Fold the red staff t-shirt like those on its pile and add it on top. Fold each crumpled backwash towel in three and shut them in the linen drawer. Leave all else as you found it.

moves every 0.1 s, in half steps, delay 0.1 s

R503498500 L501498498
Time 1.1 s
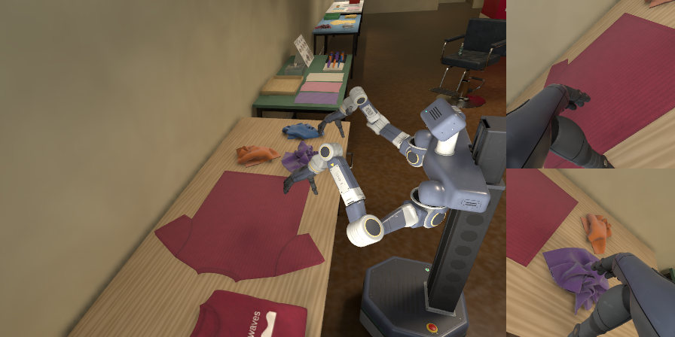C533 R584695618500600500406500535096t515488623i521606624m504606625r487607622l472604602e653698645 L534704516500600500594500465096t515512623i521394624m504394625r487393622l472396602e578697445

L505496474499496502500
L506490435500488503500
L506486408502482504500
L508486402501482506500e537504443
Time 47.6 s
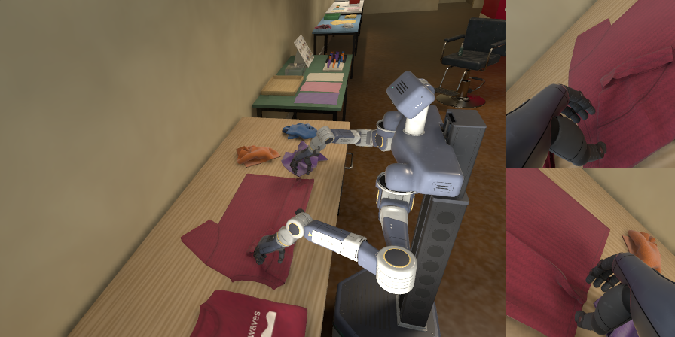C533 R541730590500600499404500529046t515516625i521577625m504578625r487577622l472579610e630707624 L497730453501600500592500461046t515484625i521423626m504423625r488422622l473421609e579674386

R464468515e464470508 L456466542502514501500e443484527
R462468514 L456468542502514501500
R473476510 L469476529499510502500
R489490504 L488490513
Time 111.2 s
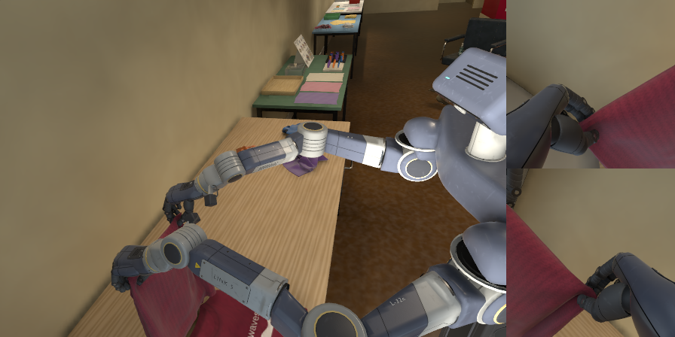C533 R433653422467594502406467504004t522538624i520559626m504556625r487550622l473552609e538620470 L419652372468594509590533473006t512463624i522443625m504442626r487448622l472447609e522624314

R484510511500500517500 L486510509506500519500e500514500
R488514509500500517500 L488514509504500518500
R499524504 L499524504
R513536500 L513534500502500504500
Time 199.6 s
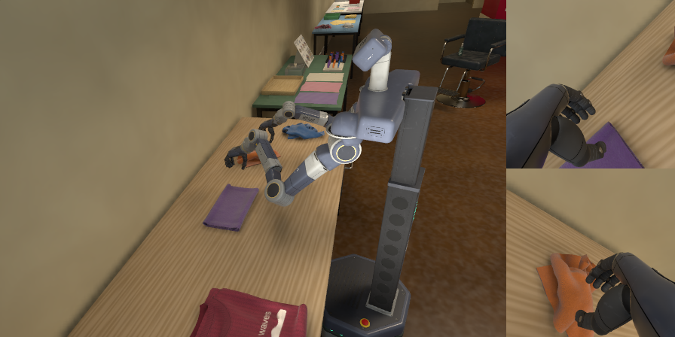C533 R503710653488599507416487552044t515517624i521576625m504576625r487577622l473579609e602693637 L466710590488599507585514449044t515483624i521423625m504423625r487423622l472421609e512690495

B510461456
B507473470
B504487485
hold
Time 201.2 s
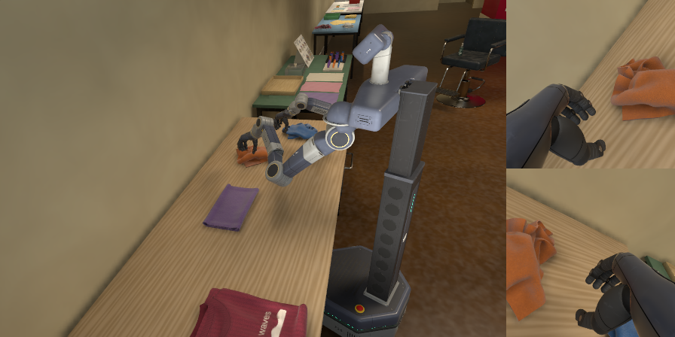C533 R523711677491599507426489567042t515519624i521575625m504575625r488574622l473576609e621693655 L477711623491599508571512431038t515479624i521426625m504426625r487426622l472424609e513689527

R495510474496516495500t500507499i500496499m500498499 L488508506495526496500i500501500m500501500
R495508476495516496500t499500501i500498501m500498501 L488508506495526496500t500492499i500504500m500501500
R497510478495516496500t500504500i500498500m500499500 L490510507497526498500t500498500i500501500
R498510476498516496500t501510498i500495499m500497500 L491510506497526498500t500492498i500505499m500503499
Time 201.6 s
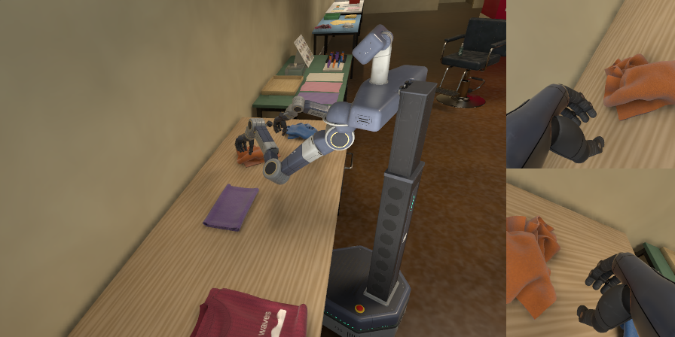C533 R522714671495600504435494576034t515523624i521572625m504573625r488572622l473574609e616693653 L474714624495600505556507418029t515474624i521430625m504429625r487429622l473428609e510686527

R496510475498516496500t500499500i500499500m500499500 L491510506495526496500t500504500i500499500m500501500
R495510474495514496500i500501500 L490510507495526496500
R495510476495514496500 L490510507496526495500
R497510478495514496500 L491508506498524496500t500502501
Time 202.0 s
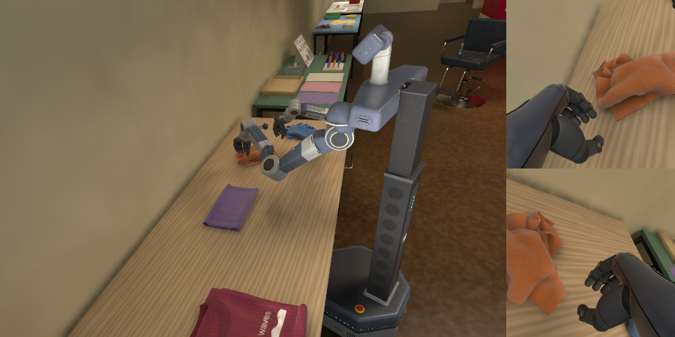C533 R520716666498600502444498583032t515524624i521571625m504572625r488572622l473574609e611693651 L472716626499600502539502408030t515475624i521430625m504430625r487429622l473428609e509683529

R500506487497510498500 L495504504498514499500
R501500496
hold
hold
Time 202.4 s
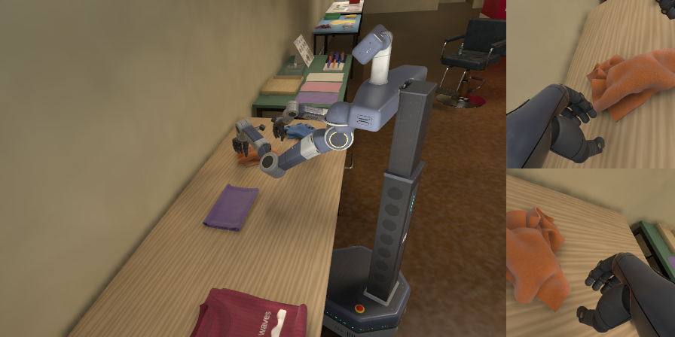C533 R520717664500600500449500586034t515523624i521571625m504572625r488572622l473574609e608693649 L470717627500600500530500405031t515476624i521430625m504430625r487429622l473428609e508681532

hold
hold
R500500500 L501502498
R502502501
hold
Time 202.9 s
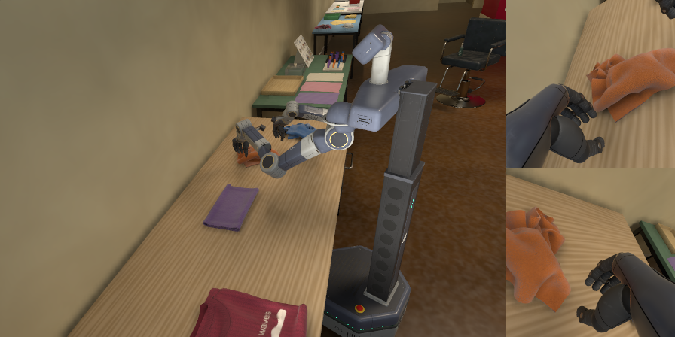C533 R520718664500600500449500586034t515523624i521571625m504572625r488572622l473574609e608693649 L470718627500600500531500405031t515476624i521430625m504430625r487429622l473428609e508681532

hold
hold
R493520500500502500500
R483544500500504500500
R480554497500506500500e487502490
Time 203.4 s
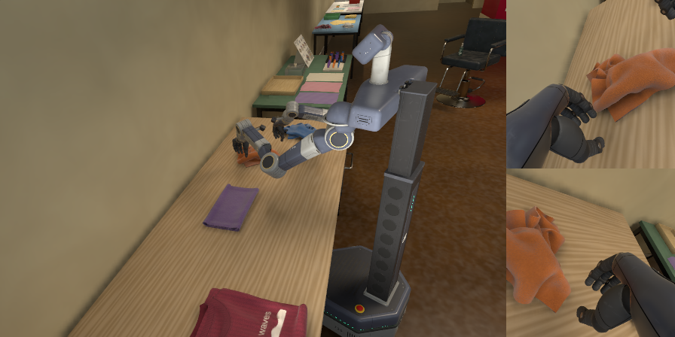C533 R519719664500600500449500586034t515523624i521571625m504572625r488572622l473574609e608693649 L470718627500600500531500405031t515476624i521430625m504430625r487429622l473428609e508681532

R480552500500506500500
R482548501502506501500
R484548501502506501500
R491542498
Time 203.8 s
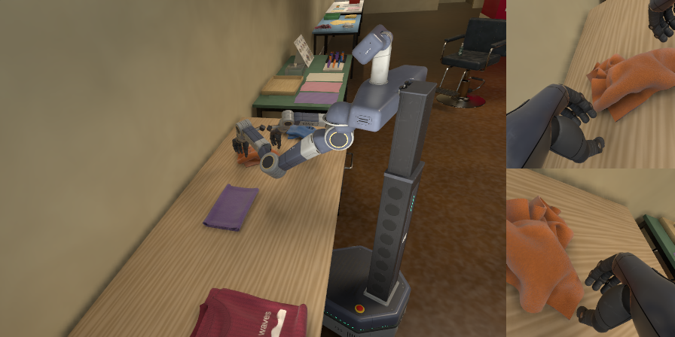C533 R514731665500600500453500588034t515523624i521571625m504572625r488572622l473574609e605694646 L470718627500600500531500405031t515476624i521430625m504430625r487429622l473428609e508682532

R498532499500502500500
R501528498
R503526500
R503518500
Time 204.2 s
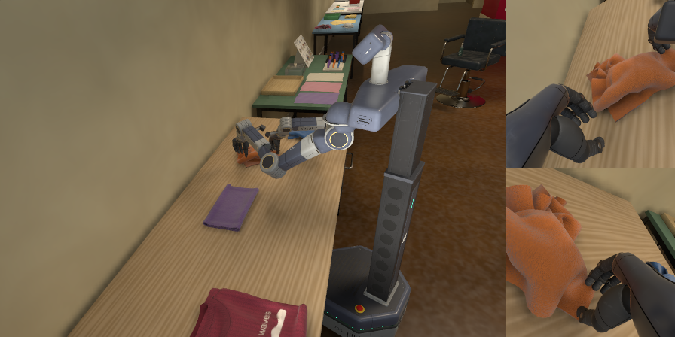C533 R513740664501600500455500589034t515523624i521571625m504572625r488572622l473574609e604695644 L470718627500600500531500405031t515476624i521430625m504430625r487429622l473428609e508682532

R503510500
R503508500
R503510500
R503510500i500500501
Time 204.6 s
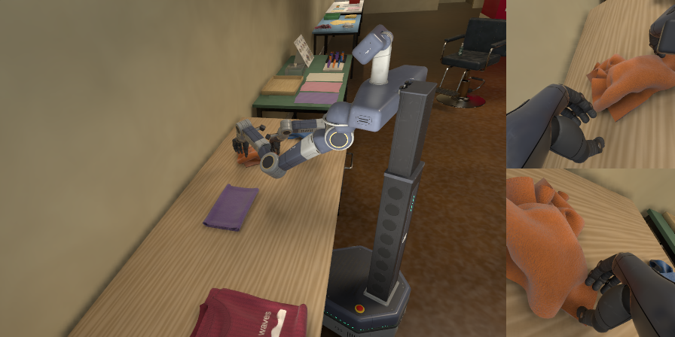C533 R513743665500600500455500589034t515523624i521571625m504572625r488572622l473574609e604696643 L470718627500600500531500405031t515476624i521430625m504430625r487429622l473428609e508682532

R504512498
R504512498
hold
Ri500502501
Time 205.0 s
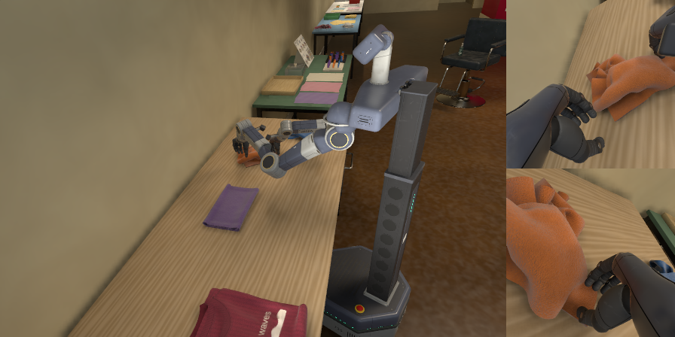C533 R512743665499600501455499589033t515523624i521570625m504571625r488572622l473574609e604696643 L470718627500600501531500405031t515476624i521430625m504430625r487429622l473428609e508681532

Rm500501501
Rt500504500i500496500m500497501r500496500l500496500
R503512500t500510500i500494500m500490500r500490500l500489500
R502512501t500507500m500495500r500495500l500490500
R503512500i500494500m500495500r500495500l500495500
R503512500t500499500i500499500m500499500r500495500l500496500
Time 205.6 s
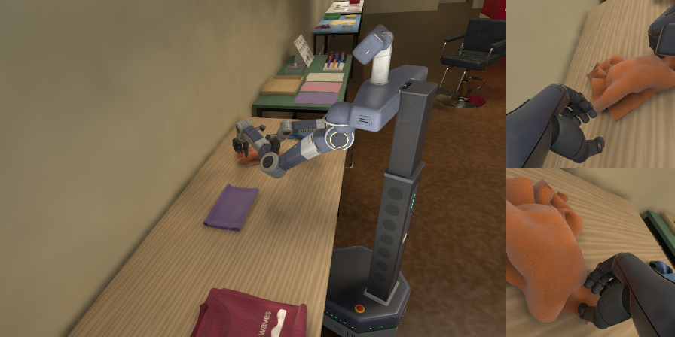C533 R512743666499600501455498589021t515529624i521566626m504565625r487565622l472565609e604696643 L470718627500600500531500405031t515476624i521430625m504430625r487429622l473428609e508681532

R503512500t501506499i500496499m500498500r500494500
R502512501t501514496i500493498m500496499r500495500l500496500
R503512502t502519494i500491497m500496498
R503512502i500491498m500496499r500498500l500498500
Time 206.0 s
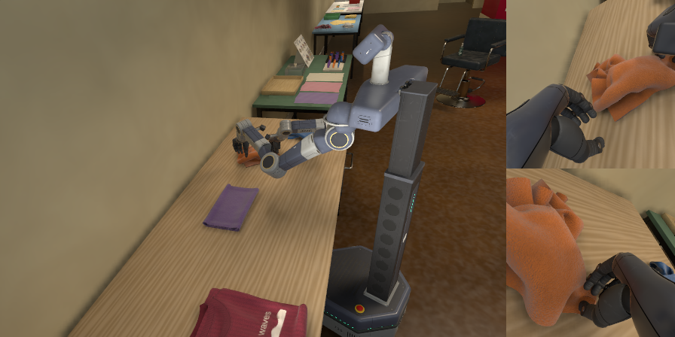C533 R511743666500600501455499589013t516534623i521562625m504561625r487559622l472562609e603695643 L470718627500600500531500405031t515476624i521430625m504430625r487429622l473428609e508681532

hold
Rl500499500
R505510496m500498500r500499500l500498500
Rt500505499r500498500
hold
R504510498t501510497i500493498m500497499r500498500l500499500
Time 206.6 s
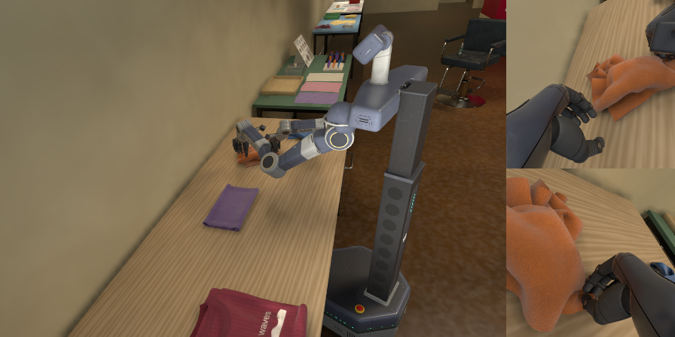C533 R511743667500600501455499589002t516541622i521558624m504558624r487556622l472558609e603695643 L470718627500600500531500405031t515476624i521430625m504430625r487429622l473428609e508681532

Rt501511496i500492498m501496499l500499500
R504510498
R503510500t501511496i499492498r500499500l500499500
Rt500512495i499492497m500496499l500499500
Ri499492497r500499500l500498500
Rt501513495m500496499r500499500
hold
Rr500499500
Ri500492498
R506508499
R506498499
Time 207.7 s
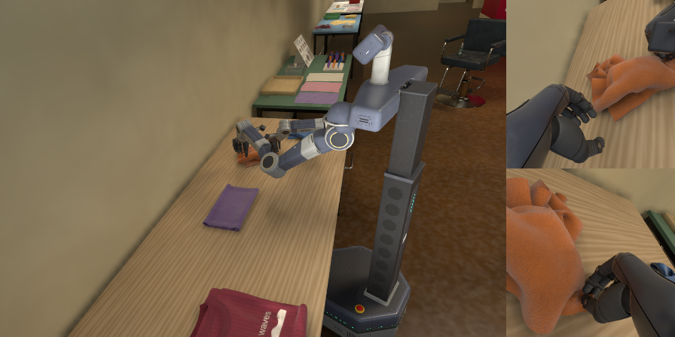C533 R511743667500600501455499589000t516541622i520557624m504556624r488553622l472555609e603695643 L470718627500600500531500405031t515476624i521430625m504430625r487429622l473428609e508681532

R506484499t501514494i500491497m500496498r500499500l500499500e500492510
R506474502e499488512 Le496492502
R505468506 L503498500
R508472516499494502500
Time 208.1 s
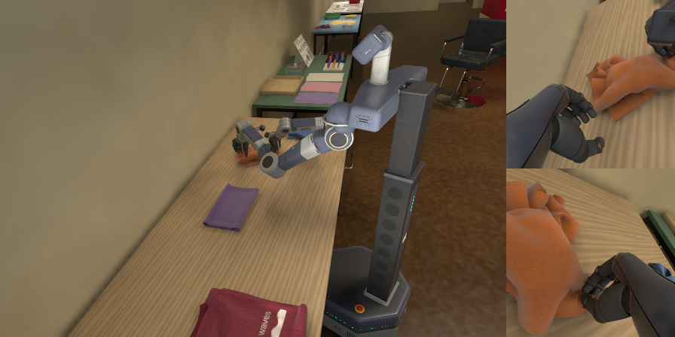C533 R512740668500600500455500589000t517541622i521556625m504556624r488552622l472554609e603694645 L470718627500600500531500405031t515476624i521430625m504430625r487429622l473428609e508681531

R511482528500490500500m500496499
R512488534500488500500
R513488537500488500500
R514486535500488500500t500514495
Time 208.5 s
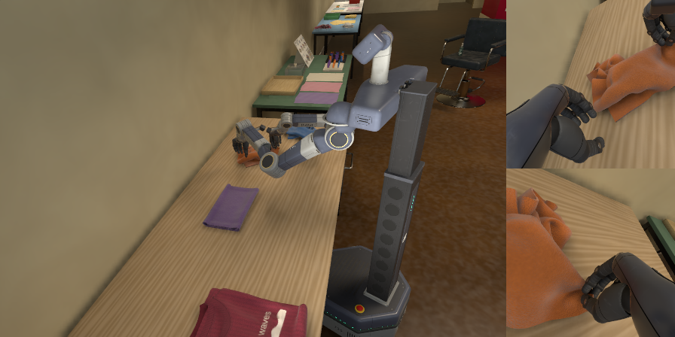C533 R513736673500600500449500586000t517542622i521556625m504556625r488552622l472554609e606693647 L470718627500600500531500405031t515476624i521430625m504430625r487429622l473428609e507681531

R512486534500486500500m500496498
R513488532499486502500r500499500
R513488532499488502500t501514494i499490496m500495498l500499500
R508492519
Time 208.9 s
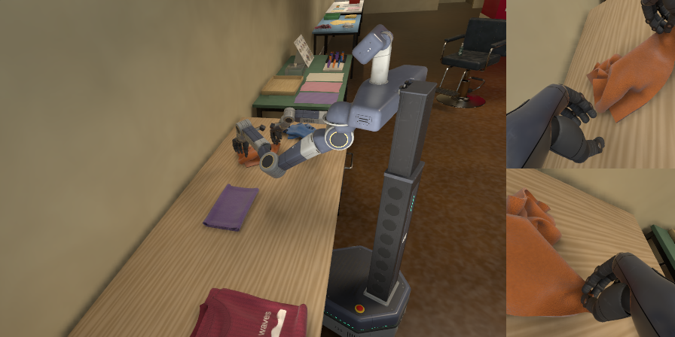C533 R516734681500600500441500581000t516542623i522556625m504556625r488552622l472554609e610692651 L470718627500600500531500405031t515476624i521430625m504430625r487429622l473428609e507681531

R504496505i499490497
Rm501495498
Rt501515494
Rr500499500l501499500
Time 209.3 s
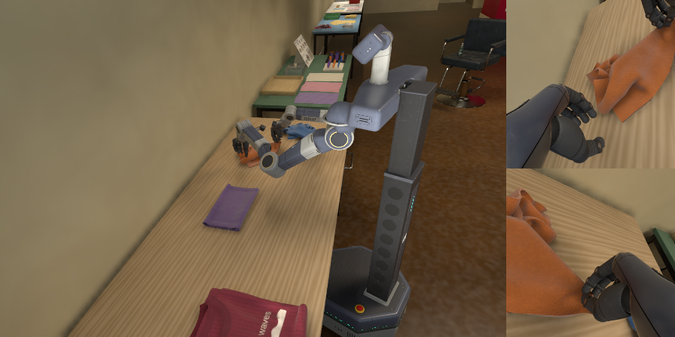C533 R517733683500600499439501579000t516542623i521555625m504555625r488551622l472553609e611692651 L470718627500600500531500405031t515476624i521430625m504430625r487429622l473428609e507681531

hold
Rm500495498
hold
L504504501t500495500i500505500m500504500r500505500l500505500
Ri499492497 L513518510506498502500
L520532517509496504500t500495500i500505500m500505500r500505500
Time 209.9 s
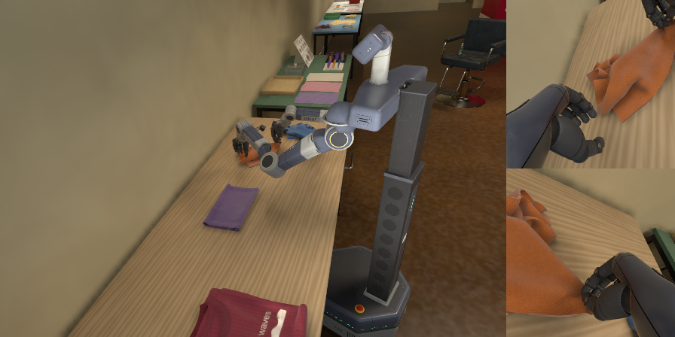C533 R517733683500600499439501579000t516545622i521554625m504555625r488550622l473552609e611692651 L470718627500600500531500405030t515475624i521431625m504431625r487430622l473429609e508681531

L521538518509494504500t500495500i500505500m500505500r500505500l500505500
L523538520511494506500i500504500m500505500r500504500
L523538520512494504500t500497499i500502500m500501500
L523538520512494504500t499500500i500501500m500501500
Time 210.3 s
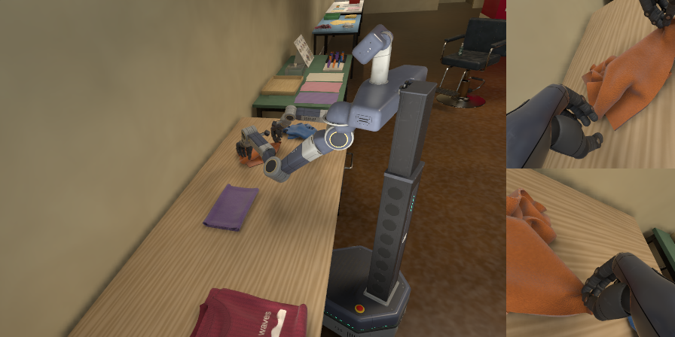C533 R517733683500600499439501579000t516545622i521554625m504555625r488550622l473552609e611692651 L475726632497600508534508406017t515469624i521437625m504437625r487437622l473435609e512687531

L523540520511494506500t500496499i500502500m500501500
L520538517509496504500t501490497i500505498m500503499
L509532512508498503500t500500501i500501500m500501500
L500528507506498502500t500503501i500499500
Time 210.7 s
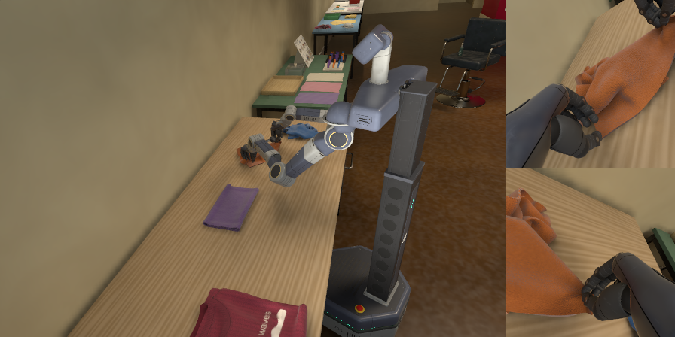C533 R517733683500600499439501579000t516545622i521554625m504555625r488550622l473552609e611692651 L479735637494599515538517409010t515465623i521440625m504439625r488438622l473436609e517694531

L498526506504498501500t499506502i500497501e501502506
L498522506503500502500
L496512509
L497506510502500501500
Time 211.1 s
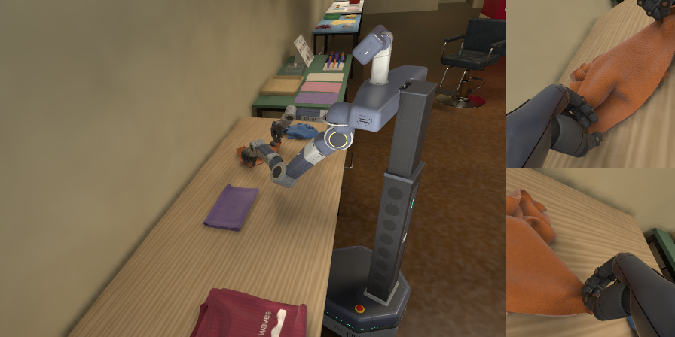C533 R517733683500600499439501579000t516545622i521554625m504555625r488550622l473552609e611692651 L478741639492598519538520410013t515467625i521439625m504439625r488438622l473436609e518695532

L497502510
L496504509
L498504506
L500506500
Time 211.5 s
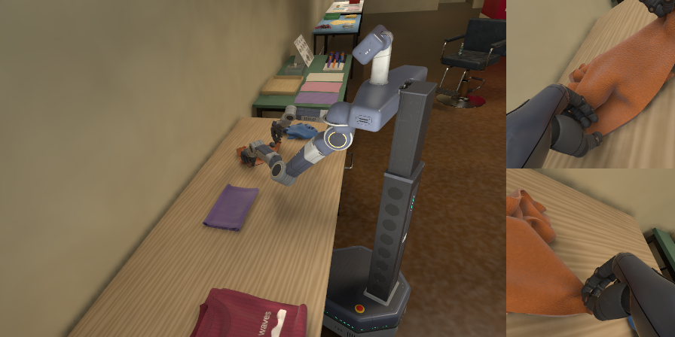C533 R517733683500600499439500579000t516545622i521554625m504555625r488550622l473552609e611692652 L477742641492598519538521410014t515468625i521439625m504439625r488438622l473436609e518694534

L500506500
L500508500
hold
Lt500501500
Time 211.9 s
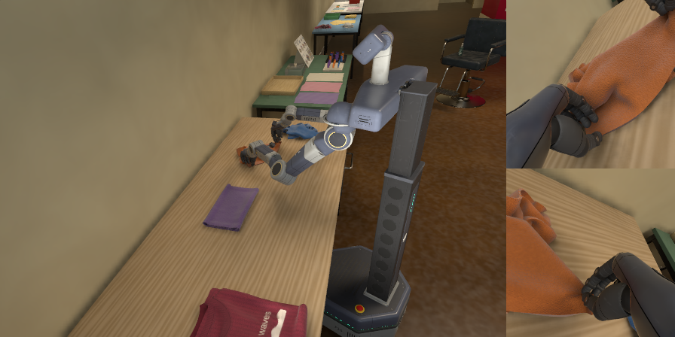C533 R517732683500600499439500579000t516545622i521554625m504555625r488550622l473552609e611692651 L477743642492598519538521410013t515467624i521439625m504439625r488438622l473436609e518694535

hold
hold
L503506500t500508500i500494500m500494500r500494500l500494500
L502504501t500514500i500490500m500490500r500491500l500490500
L500504503t500516500
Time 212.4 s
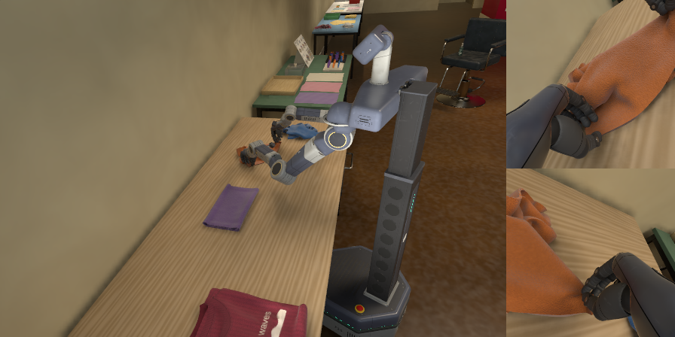C533 R517733683500600499439500579000t516545622i521554625m504555625r488550622l473552609e611692651 L477743642492598519538521410017t515468624i521436625m504436625r487435622l473434609e518694536

L499502504t500515500i500495500
Lt500512501
L500504500t500510501
L500504500t500505501r500502500l500502500
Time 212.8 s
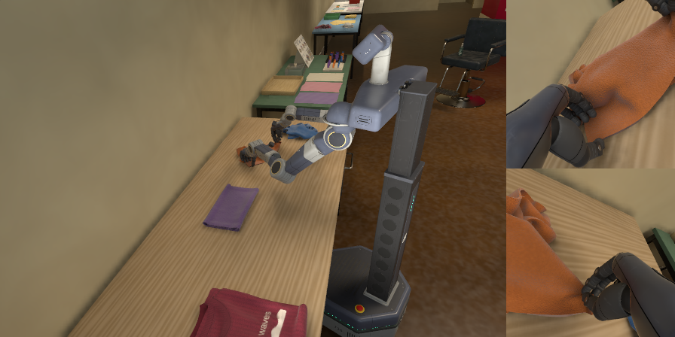C533 R517733684500600499439501579000t516545622i521554625m504555625r488550622l473552609e611692652 L476743643492598519538521410035t515479623i521429625m504429625r487429622l473427609e518693537

L502504501t500494500i500503500m500501500r500505500l500505500
Lt501486498i500507499m500503499l500505500
Lt501480496i500509498m500505499
Lr500502500l500503500
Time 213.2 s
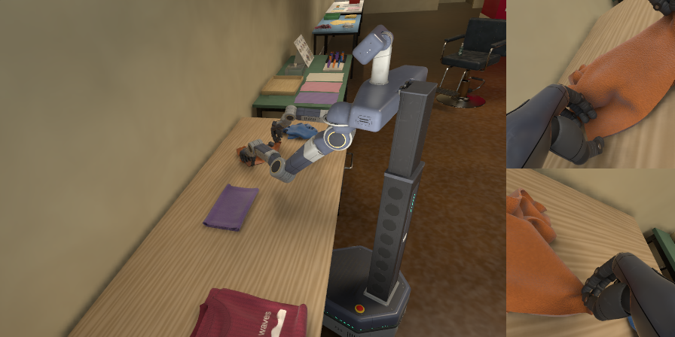C533 R517733683500600499439500579000t516545622i521554625m504555625r488550622l473552609e611692651 L476743644492598519538521410025t516472623i521434625m504431625r488433622l473431609e517692538

Lt500495500i500503500m500503500r500503500l500503500
Lt499503502i500499501r500504500l500504500
Lt499506503
Lm500501501r500503500l500504500
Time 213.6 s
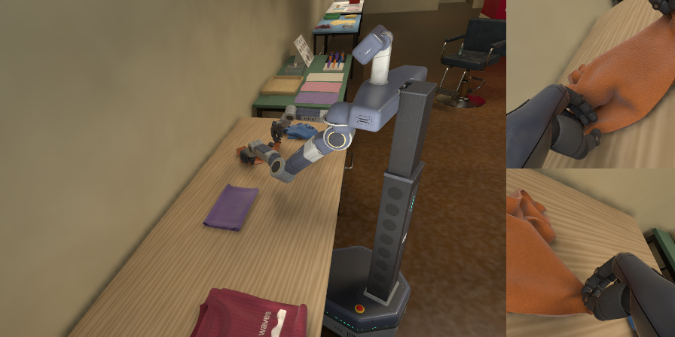C533 R517733683500600499439500579000t516545622i521554625m504555625r488550622l473552609e611692652 L476744644492598519538521410014t516464622i521437624m504435624r488437622l472435609e518692538

L502496497t500504501r500503500
hold
Lt500502501m500501500r500502500l500501500
Lt500502501
hold
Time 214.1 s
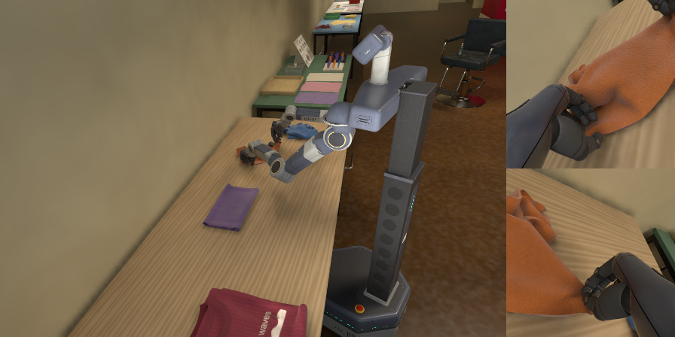C533 R517733683500600499439501579000t516545622i521554625m504555625r488550622l473552609e611692652 L476743644492598519538521410018t515469624i521437625m504436625r488441622l472438609e518693537

L503500500497500498500i500500501l500501500
L502502501489500494500r500501500
L499504502485500494500m500501500
L500504500483500492500l500501500
L500504500482500494500t500501500i500501500r500501500
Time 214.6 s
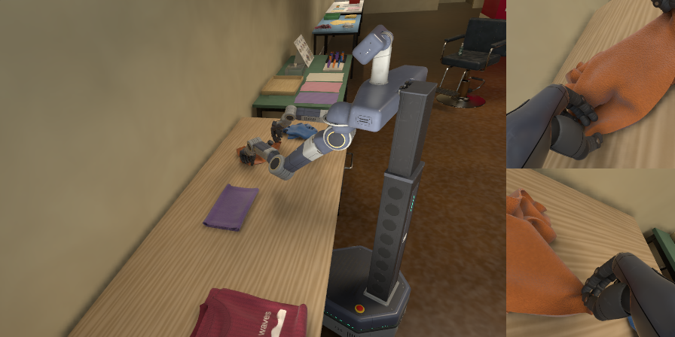C533 R517733683500600499439500579000t516545622i521554625m504555625r488550622l473552609e611692651 L476744644495599513538514409018t515469624i521437625m504436625r488441622l472439609e516690541

L502504501482500494500m500501500
L501504498486500495500
hold
L504506495
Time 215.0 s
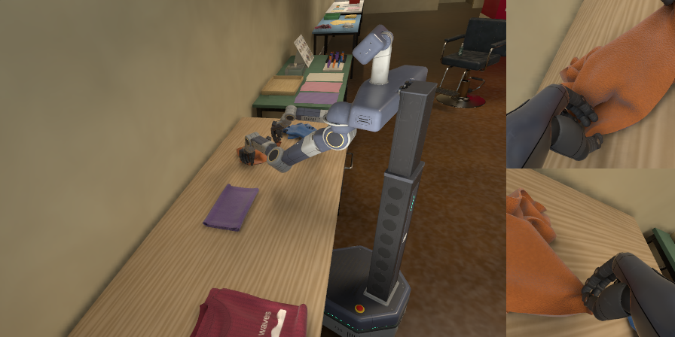C533 R517733683500600499439500579000t516545622i521554625m504555625r488550622l473552609e611692651 L476744644499600501539501408018t515470624i521437625m504437625r488442622l472440609e515684548

hold
hold
L502506497t500495499i500502499m500501500
Lt501488497i500506498m500503499
L501506498t501482494i500509497m500505498
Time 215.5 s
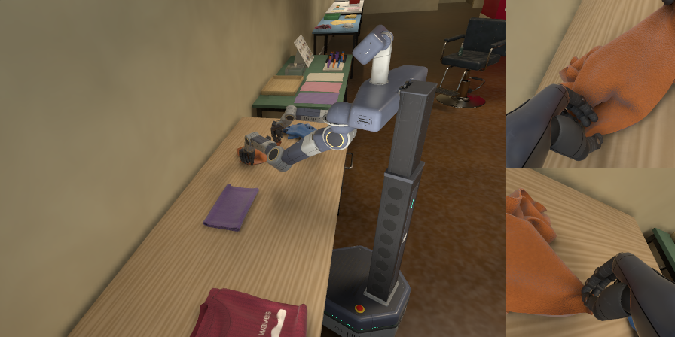C533 R517733683500600499439500579000t516545622i521554625m504555625r488550622l473552609e611692651 L476744644500600501539501408017t515470624i521438625m504438625r488442622l472440609e515684548

Lt501484495l500501500
L501504498i499506498m500503499r500501500
Lm500502500
L501502498t501491497m500503500r500502500l500501500
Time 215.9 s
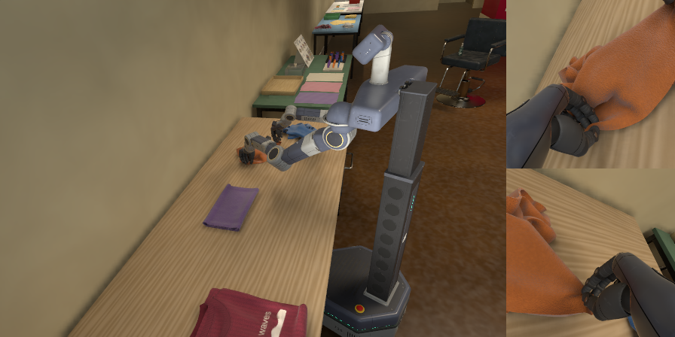C533 R517733683500600499439501579000t516545622i521554625m504555625r488550622l473552609e611692652 L475744645500600500539500408001t516458621i521443624m504442623r488443622l472441609e515684549

L500504500i500507498l500502500
hold
Lt501490496i500508498r500501500
Lm500502499r500501500l500501500
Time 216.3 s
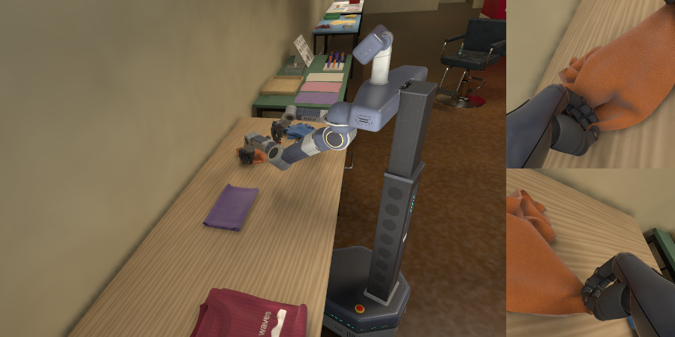C533 R517733683500600499439500579000t516545622i521554625m504555625r488550622l473552609e611692651 L475744645500600500539500408000t516458621i521443624m504443624r488445622l472443609e516683550

hold
Lt501489496m500503500r500501500l500501500
hold
L501500496i500508498r500501500
R500492500502498501500 L501486496500496500500t501488496m500503499r500501500l500501500
R499484502503498502500 L499468494503494500500i499509497
R499480502503498502500e498488509 L498454496504494501500t501487495i499510497m500504499r500502500l500502500
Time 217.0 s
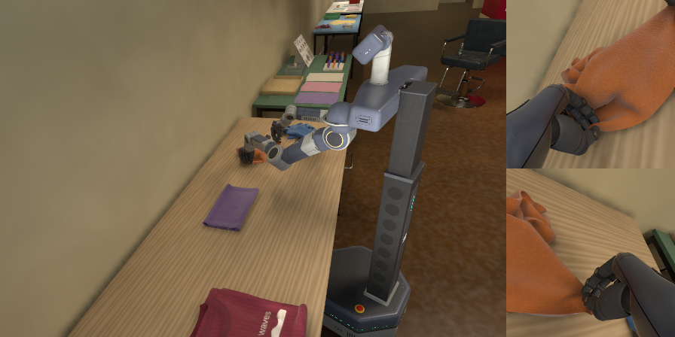C533 R516732684499600500438500579000t516545622i521554625m504555625r488550622l473552609e611692652 L475742645500600500540500408000t516458622i521443625m504444624r488446622l472444609e515683549

R500480500503498502500 L498452496503494502500
R500482500503498502500 L500454497503494502500t501487495
R499484502503498502500 L498454496503492502500m501504498r500501500l501501500e486486492
R498482503503498502500 L497452498503492502500t501486494i499511496m501505498r500501500
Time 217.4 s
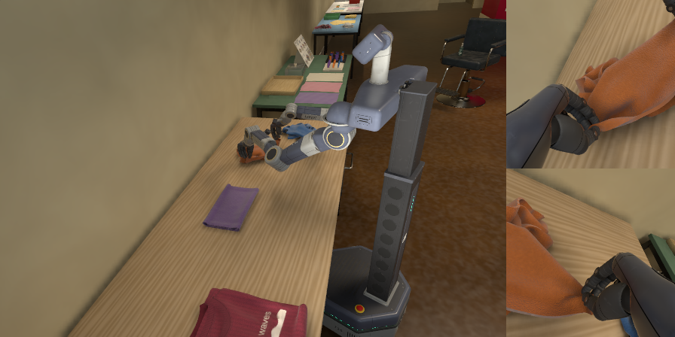C533 R516728684498600502437497578000t516545622i521554625m504555625r488550622l473552609e612691653 L474732645499600503545503411000t516459622i521444625m504445625r488448622l472446609e513682546

R499478502503496502500 L495452496503492502500l500501500
R497456500503496502500 L496442495504492501500m500505498
R494434501505494504500 L494430491505490504500
R492426501505492504500 L493424490505490504500
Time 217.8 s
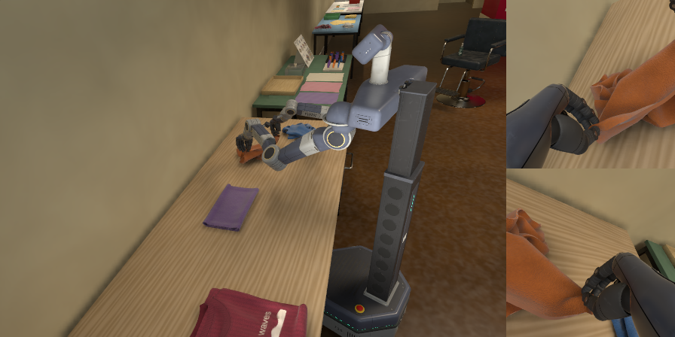C533 R515720685496600505435493576000t516545622i521553625m504555625r488550622l473552609e612690654 L473720644496600506550507414000t516459622i520444625m504445625r488449622l472447609e510680544

R492426501505494504500 L492426491505490504500
R492424501504494505500e488468519 L490426493505488504500
R492426501505492506500e490466520 L492426491505488504500e485472496
R493426502506492505500 L493426490506488505500e485472496
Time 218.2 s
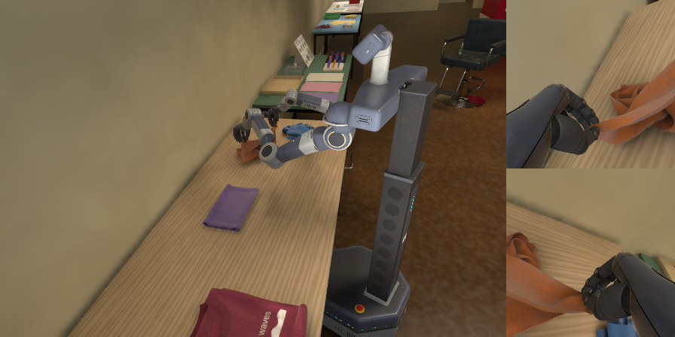C533 R512704686492599508431488572000t516545622i521553625m504555625r488550622l473552609e610684658 L470704643493599510557512419000t515459622i520444625m504445625r488449622l472447609e508676542

R493430502505494504500 L494430491505490504500e489474502
R496456499 L496456495503494502500e494482505
R500486497
L501500498
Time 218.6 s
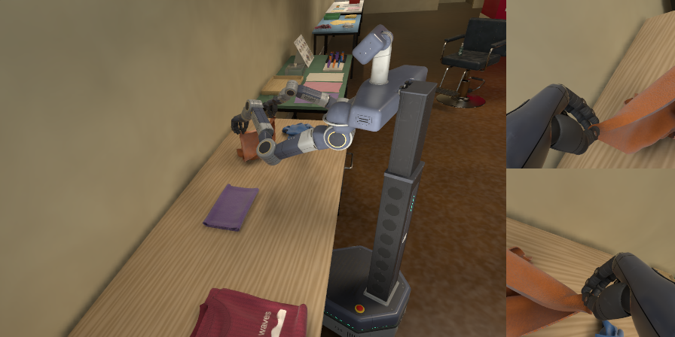C533 R511693687489599511429485569000t517545622i521554625m504555625r488550622l473552609e608678661 L469692642490599512562516423000t515459622i520444625m504445625r488449622l472447609e505671541

hold
hold
hold
hold
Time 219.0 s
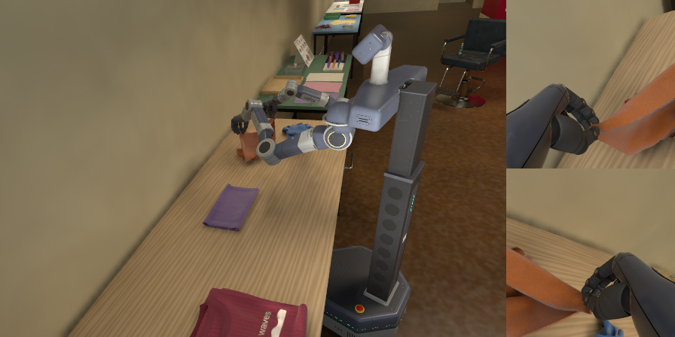C533 R511693687489599510429485569000t517545622i521554625m504555625r488550622l473552609e608678661 L469692642490599512562516423000t515459622i520444625m504445625r488449622l472447609e505671541

R502496497
hold
hold
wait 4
R496460499504498505500 L495460496503496502500
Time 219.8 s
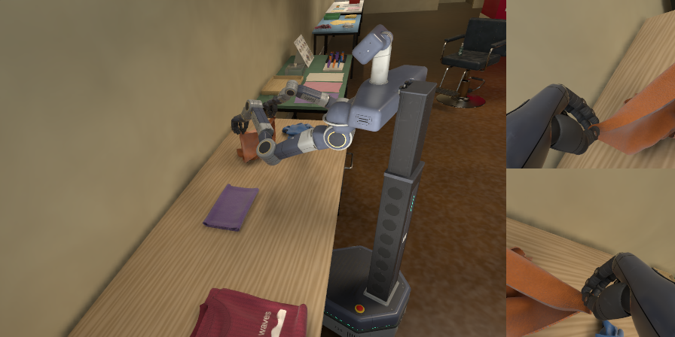C533 R511692686489599510429485569000t517545622i521554625m504555625r488550622l473552609e608678661 L469693642490599512562516423000t515459622i520444625m504445625r488449622l472447609e505671541

R489422502505496506500 L489420494506492505500
R486406499507496508500 L488404493508492506500
R486408499507496508500 L489408494505492506500
R484408501505496506500e476446509 L488408496505492506500e490450513
